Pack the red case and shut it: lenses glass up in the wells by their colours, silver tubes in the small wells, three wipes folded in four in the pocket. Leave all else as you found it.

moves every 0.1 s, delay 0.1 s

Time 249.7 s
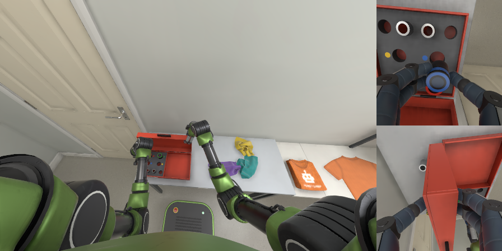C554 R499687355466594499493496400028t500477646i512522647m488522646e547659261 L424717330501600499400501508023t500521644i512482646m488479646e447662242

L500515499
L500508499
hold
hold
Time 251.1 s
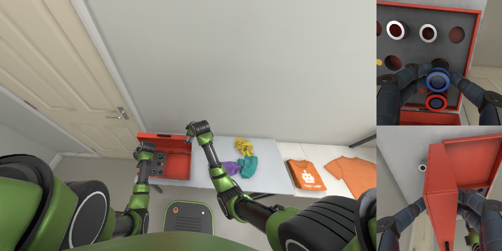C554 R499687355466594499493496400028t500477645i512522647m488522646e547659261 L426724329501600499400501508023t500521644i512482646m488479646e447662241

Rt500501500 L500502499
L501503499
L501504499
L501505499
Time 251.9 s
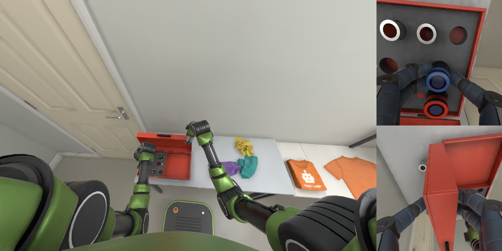C554 R499687355466594499493496400028t500477645i512522647m488522646e547659261 L425727329501600499400501508023t500521644i512482646m488479646e447662242

L501505499
L501505499
L500505499
L500504499
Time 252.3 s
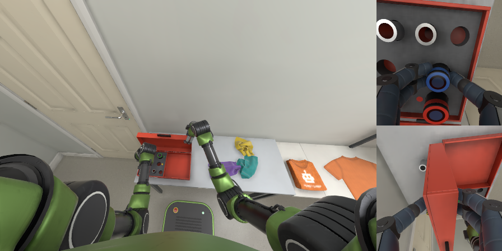C554 R499687355466594499493496400028t500477645i512522647m488522646e547659261 L426729329501600499400501508023t500521644i512482646m488479646e447662242

L500503499t500484495m500517494
Rt500501500 L500499499
hold
hold
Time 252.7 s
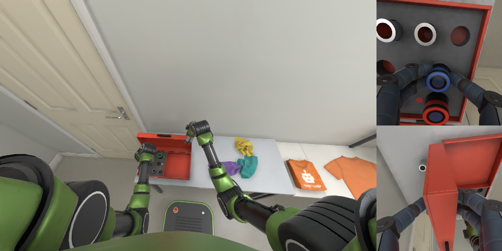C554 R499687355466594499493496400028t500477645i512522647m488522646e547659261 L425730329501600499400501508023t500521645i512482646m488480646e447662242

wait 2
Rt500501501
Lt500490497i500508497m500510497
Lt500498500i500501500m500502500
Lt500501500i500499500m500499500
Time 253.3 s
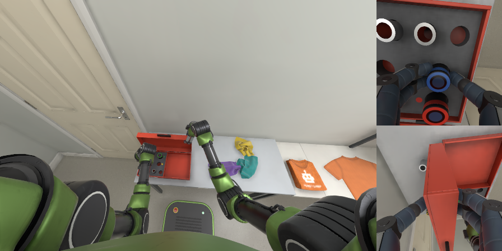C554 R499687355466594499493496400027t500477646i512522647m488522646e547659261 L425730329501600499400501508024t500522645i512482646m488479646e447662242

Rt500500499 Lt500502500i500498500m500498500
Lt500503500i500497500m500497500
Lt500505500i500493500m500495500
Lt500506500i500493500m500494500
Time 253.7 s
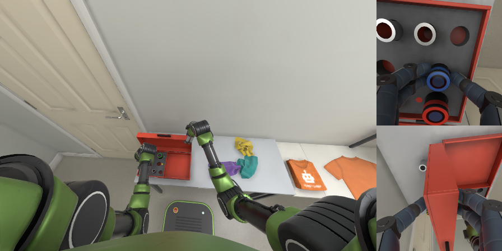C554 R499687355466594499493496400028t500477646i512522647m488522646e547659261 L425730329501600499400501508031t500525645i512477646m488476647e447662242

Lt500507500m500494500
Lm500497500
Lt500504501m500499500
Lt500501500i500501500m500501500
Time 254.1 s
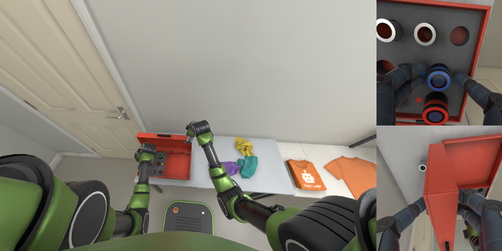C554 R499687355466594499493496400028t500477646i512522647m488522646e547659261 L425730329501600499400501508043t500532645i512473646m488471647e447662242

Lt500494499i500505499m500505499
Lt500487497i500509498m500510498
Lt500484496i500511497m500512497
Lt500503501i500496501m500496501
Lt500508503i500492502
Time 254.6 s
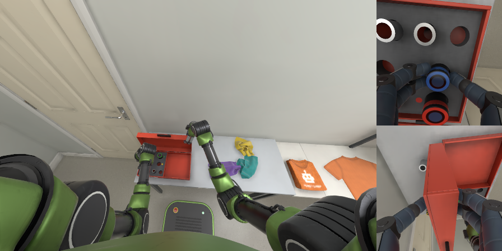C554 R499687355466594499493496400028t500477646i512522647m488522646e547659261 L425730329501600499400501508027t500523643i512479645m488478645e447662242

Lt500509503i500491502m500493502
Lt500505501i500496500m500497500
L501498499t500505501i500497500m500497500
L500493499t500505500
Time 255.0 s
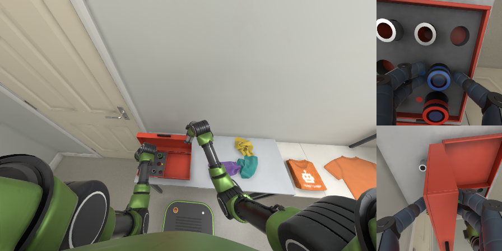C554 R499687355466594499493496400028t500477646i512522647m488522646e547659261 L425729329501600499400501508042t500530646i512471646m488471647e447662242

L500485499t500503500i500499500m500499500
L500476499t500499500
L500469499
L500463499t500498500
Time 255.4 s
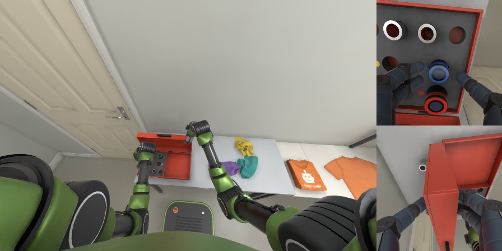C554 R499687355466594499493496400028t500477646i512522647m488522646e547659261 L425722329501600499400501508044t500532646i512470647m488470647e447662241

L500460499
L500458499
L500458500
L501458501
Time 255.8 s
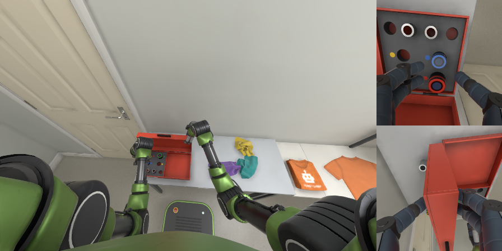C554 R499687355466594499493496400028t500477646i512522647m488522646e547659261 L425708329501600500400501508044t500531646i512470647m488470647e447662242

L501458502501500500500
L500458503504500499500
L500459504507500497500
R500499498501500500500 L500459505509500496500
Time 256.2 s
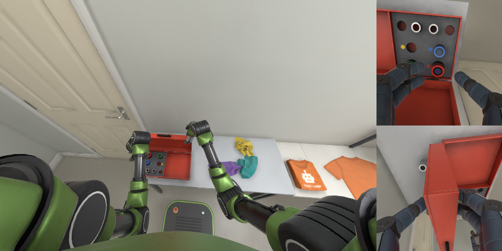C554 R499687355466594499493496400028t500477646i512522647m488522646e547659261 L425695330502600503400502508044t500531646i512470647m488470647e447662244

R500499496502500500500 L500460507511500495500
R500499492504500500500 L500461511512500495500
R500499487507500500500 L500464516511500495500
R500499482510500499500 L501468523509500496500
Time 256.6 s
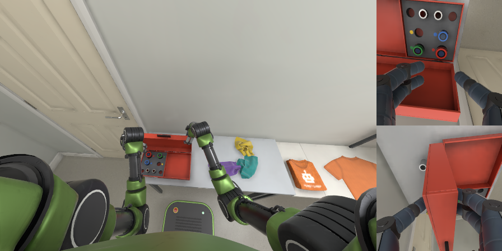C554 R499687353466594503493501400028t500477646i512522647m488522646e548660257 L425679335509598518401507509044t500531646i512470647m488470647e447662247

R499499479512500499500 L501475529506500497500
R499500476514500499500 L502484535504500498500
R499501474515500499500 L502491539
R499503472516500499500 L502496540
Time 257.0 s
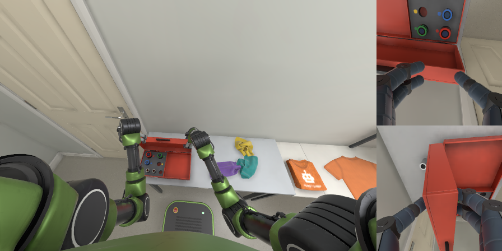C554 R498687345467593518493517402028t500477646i512522647m488522646e553662244 L426672347512597523401510509044t500531646i512470647m488470647e446661259

R499504471517500499500 L502499540
R499505471517500499500 L502504539
R499506472517500499500 L503509538499500501500
R498507474516500499500 L503517534496500502500
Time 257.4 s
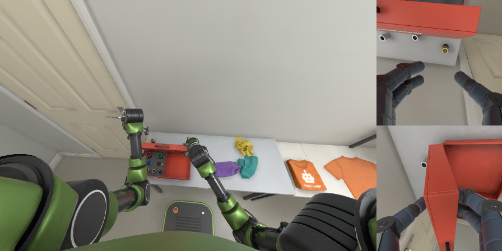C554 R498688336469587538493537407028t500477645i512522647m488522646e563662229 L426674362511597522401510509044t500531646i512470647m488470647e445659272

R498509476515500499500 L502524530494500503500
R499508479513499500500 L502531524492500504500
R499507482511499500500 L502535518491500505500
R499506486509499500500 L502538513490500505500
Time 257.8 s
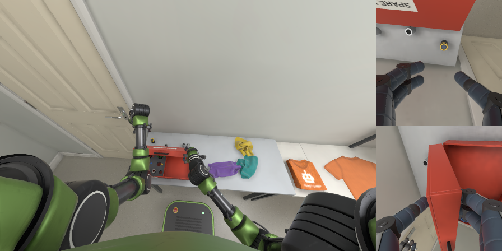C554 R497691330470581550494551414028t500477645i512522647m488522646e569660223 L427682371508599514401507509044t500531646i512470647m488470647e445656279

R499504490506500500500 L502538511491500505500
R500502494503500500500 L502539509491500504500
L501539507493500504500
R500500499 L500540505
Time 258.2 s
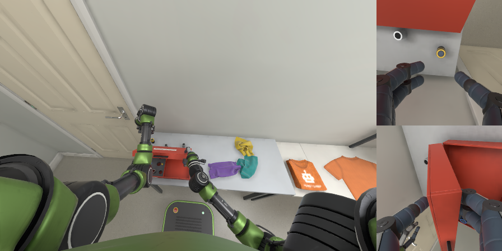C554 R497692327470577556494557418028t500477645i512522647m488522646e574659220 L427699375502600501400502508044t500531646i512470647m488470647e446653287

L501540502498500501500
Rm500499501 L501540501
L501538500
L501535499
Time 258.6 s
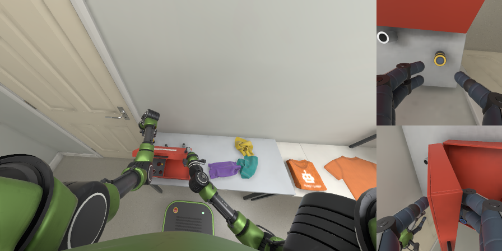C554 R497692326470577556494557418028t500477645i512522647m488522647e574659220 L427713376501600499400501508044t500531646i512470647m488470647e446652289

L501529499
Rm500499499 L500521499501500500500
L500513499
Rm500499499 L500507498
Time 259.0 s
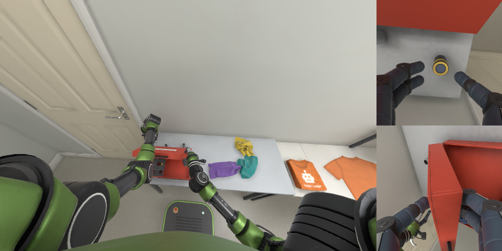C554 R497692327470577556494557418028t500477645i512522647m488522647e574659220 L427722376501600499400501508044t500531646i512470647m488470647e446652289

hold
hold
hold
Rm500499500 L500503499
L499508500
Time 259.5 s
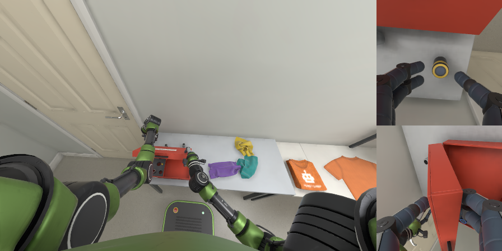C554 R497692327470577556494557418028t500477645i512522647m488522647e574659220 L427723376501600499400501508044t500531646i512470647m488470647e446652289

L499513500
L498515500
L499515500
L499511500
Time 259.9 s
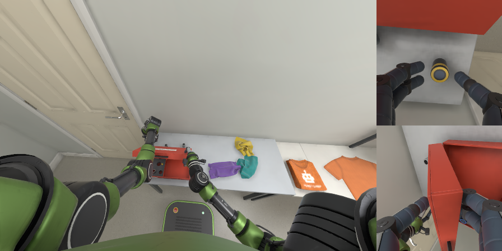C554 R497692327470577556494557418028t500477645i512522647m488522647e574659220 L427728376501600499400501508044t500531646i512470647m488470647e446651291

Rm500498499 L499506500
L500502499
hold
hold
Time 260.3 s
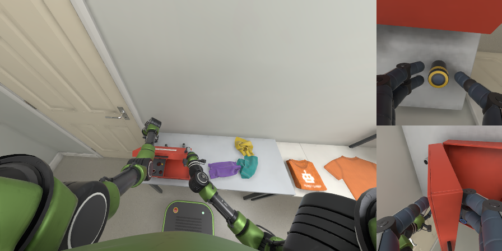C554 R497692327470577556494557418027t500477645i512522647m488522646e574659220 L427731376501600499400501508044t500531646i512470647m488470647e446650292

Rm500499500 L500499499
Lt500495500i500504500m500504500
Lt500494500i500505500m500505500
Lt500494500i500505500m500505500
Lt500494500i500505500m500505500
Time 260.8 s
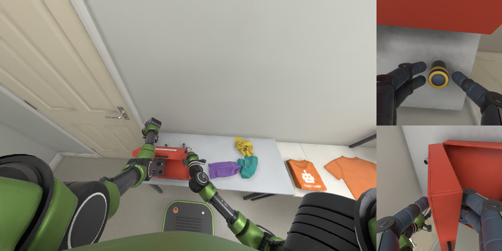C554 R497692327470577556494557418028t500477645i512522647m488522647e574659220 L427731376501600499400501508034t500526646i512475647m488475647e446650292

Lt500494500i500505500m500505500
Lt500494500i500505500m500505500
Lt500494500i500505500m500505500
Lt500496500i500505500m500505500
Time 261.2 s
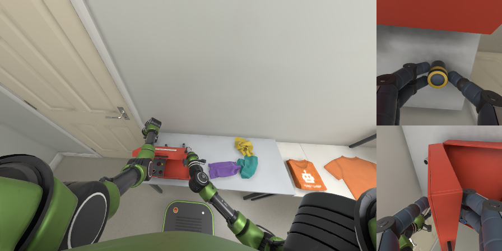C554 R497692327470577556494557418028t500477645i512522647m488522647e574659220 L427731376501600499400501508023t500520646i512480647m488479647e446650292

Lt500499499i500502500m500500499
Lt500492497i500504498m500505498
Lt500485494i500509497m500510497
Lt500481492i500513495m500514495
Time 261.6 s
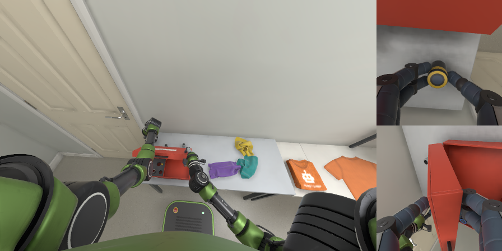C554 R497692327470577556494557418028t500477645i512522647m488522647e574659220 L427731376501600499400501508020t500518645i512481646m488480647e446650292

Lm500515495
Lt500484493
Li500514495
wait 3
L500493499
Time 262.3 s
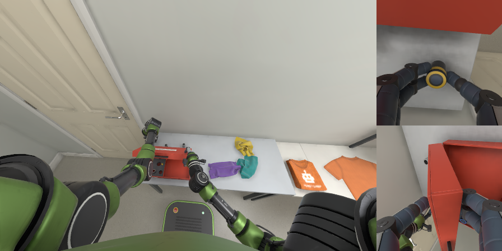C554 R497692327470577556494557418028t500477645i512522647m488522647e574659220 L427731376501600499400501508019t500517645i512481646m488480647e446650292

L500487499
L500478499
L500471499
L500464499
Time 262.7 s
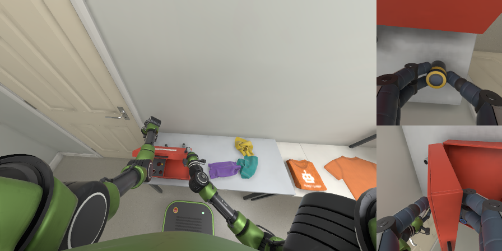C554 R497692327470577556494557418028t500477645i512522647m488522647e574659220 L427724376501600500400501508019t500517645i512481646m488480647e446651290

Rm500499500 L500461499
L500459499
L500458499
L500458498
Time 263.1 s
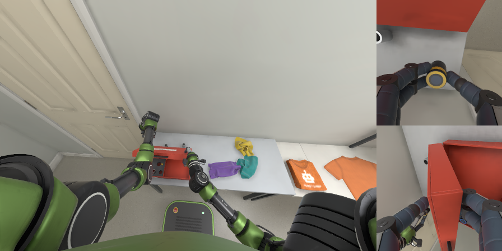C554 R497692327470577556494557418028t500477645i512522647m488522647e574659220 L426710376501600500400501508019t500517645i512481646m488480647e446652288

L501458498
L501459496502500499500
L502459494504500498500
L501459491507500497500
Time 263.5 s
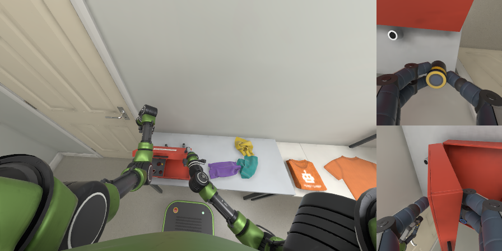C554 R497692327470577556494557418028t500477645i512522647m488522647e574659220 L427695375502600502400502508019t500517645i512481646m488480647e446653287

R500498500 L501459490509500496500
R501497502498500500500 L502460488510500496500
R501496506496500500500 L502460488510500495500
R501494509493500500500 L503461486509500495500t500485495
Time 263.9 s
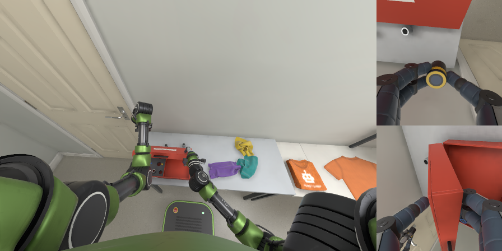C554 R497692328470579554495555417028t500477645i512522647m488522647e573660220 L427681372507599514401506509019t500517645i512481646m488480647e445655282

R501493512491500501500 L503462485510500495500
R501492515489500501500 L505465479509500496500
R501492517488500501500 L506469474509500496500
R502491519487500501500 L508477468506500497500
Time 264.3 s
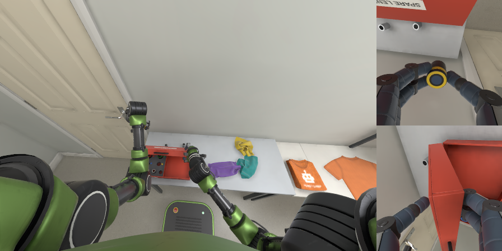C554 R497690332469584545494546411028t500477645i512522647m488522647e568661223 L429669367512596524401510509019t500517645i512481646m488480647e445657278

R502492521486500501500 L509484464
R502493522486500501500m500498499 L511491461501500499500
R502494523485500501500 L511496460501500499500
R502494523485500501500 L511499460
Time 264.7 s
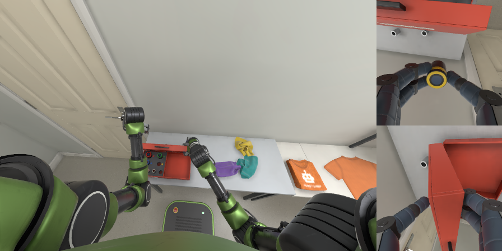C554 R498688341467590528493527404027t500477645i512522647m488521646e558662236 L433664353514595529401511510019t500517645i512481646m488480647e446660265

R502495523485500501500 L511500460501500499500
R502497522486500500500 L512503460
R502498521487500500500 L512507461
R502499518488500500500 L513515466497500501500
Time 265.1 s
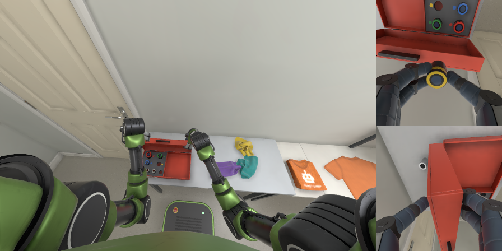C554 R498687349467594511493510401027t500477645i512522647m488521646e551661250 L437665338514594530401512510019t500517645i512481646m488480647e447662251

R502499516490500501500m500501500 L513523472493500503500
R502500513492500501500m500501501 L513530480490500504500
R501500510493500501500 L511535487489500505500
R501500506 L510538492488501505500
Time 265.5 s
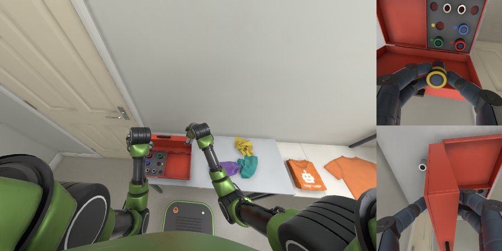C554 R499687353466594502494499400028t500477645i512522647m488522646e548660258 L440674331511597522401509509019t500517645i512481646m488480647e447662244

R501499503 L510538494488501505500
L509538495489500505500
R500499499 L509538495490500505500
L508539496491500504500
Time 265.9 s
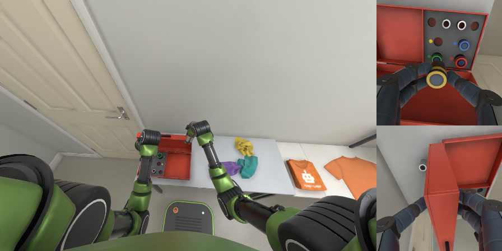C554 R499687354465594499493496400028t500477645i512522647m488522647e548659260 L444690328504600506400503508019t500517645i512481646m488480647e447662243

L506539497493500503500
L504540497496500502500
L503540497498500501500
L502540497
